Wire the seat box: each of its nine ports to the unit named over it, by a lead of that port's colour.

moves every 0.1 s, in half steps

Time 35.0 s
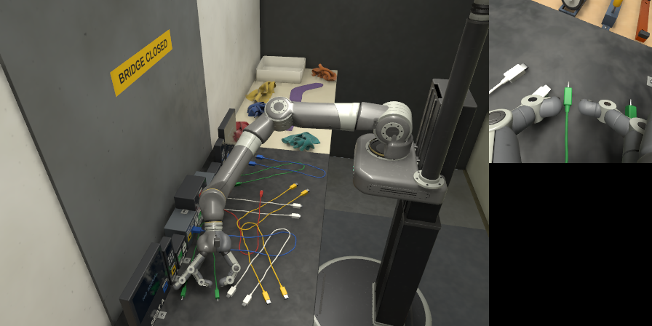C535 R466755438504568427401491487021t500476658i530623659m500520660r470622660e524661552

R501524499500498497500
R500520500
R500516500
R500514500r500503498
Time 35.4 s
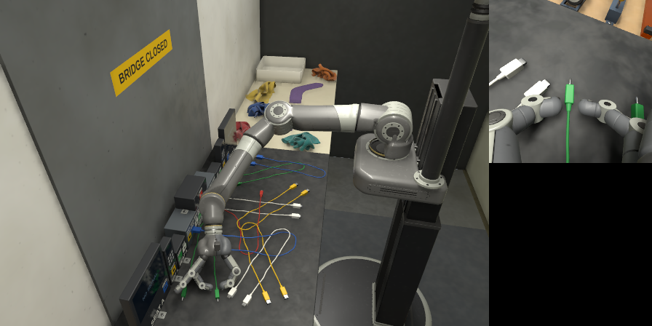C535 R466758438504568427401491486021t500477658i530623659m500520660r470623659e524664550

Rt500501500r500503497
hold
R499506501
hold
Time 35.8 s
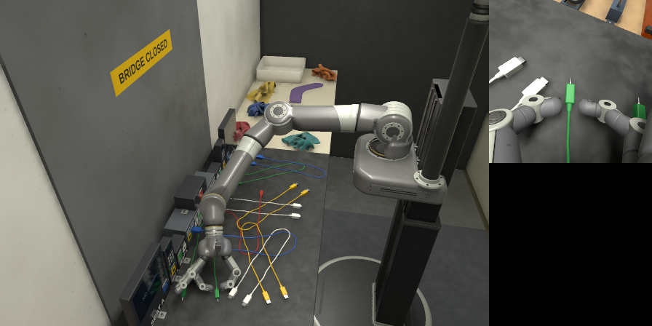C535 R466759438503568427401490486020t500477658i530623659m500520660r470626656e524664550

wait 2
R499506501r500499501
R499508501
hold
Rr500498502
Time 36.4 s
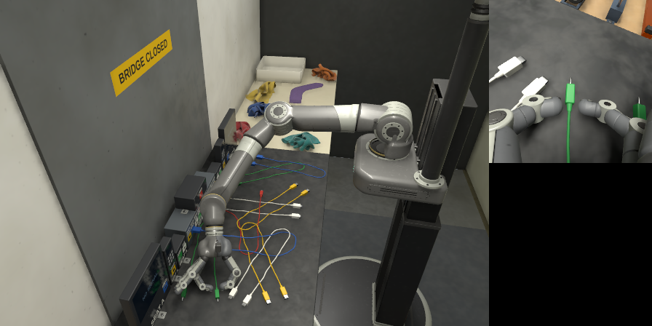C535 R466759438503568427401490486020t500477658i530623659m500520660r470626655e524664550

Rt500499500
Rr500497502
Rt500504500i500502498m500496500r500498502
R499504501t500505500
R499500501m500496500
Rt500504500m500496500r500499501
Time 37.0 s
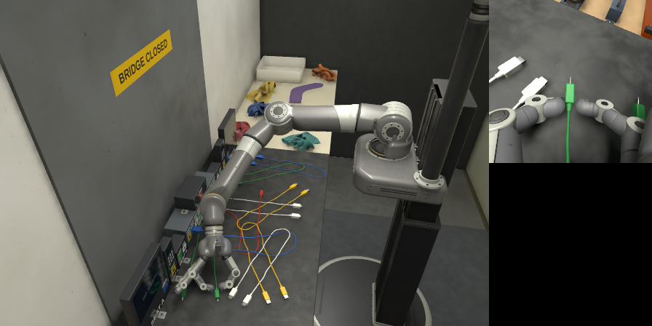C535 R466759438503568427401490486012t500481658i530622660m500517660r470625656e524664550

Rt500503500m500496500r500499501
R500502500t500503500m500496500
Rt500504500m500496500
Rt500504500m500500501
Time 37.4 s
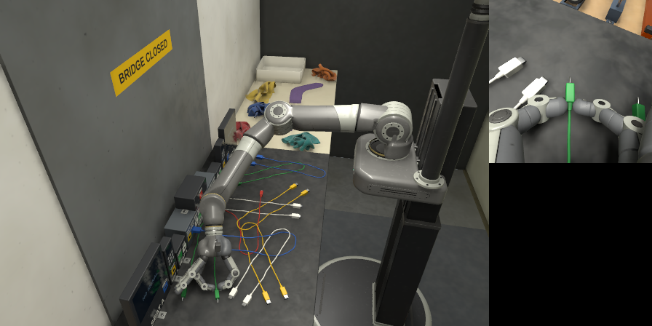C535 R466759438504568427401491486006t500484658i530622660m500513660r470626656e524664550

Rt500502498i500502498m500496498r500497502
Rt500503497i500500499m500493496r500496503
Rt500503497i500499501m500491495r500494505
Rt500504498
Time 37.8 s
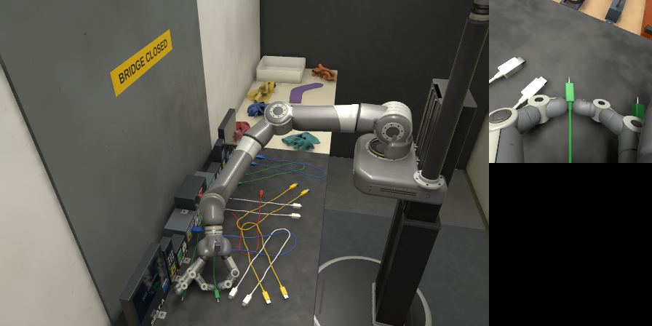C535 R465759438504568427401491486006t500484658i530619662m500513660r470625656e524664550

Ri500501499m500491496
Rt500506497m500490495r500493506
Ri500499501
Rt500507496i500497502m500489494r500493506
R503504500
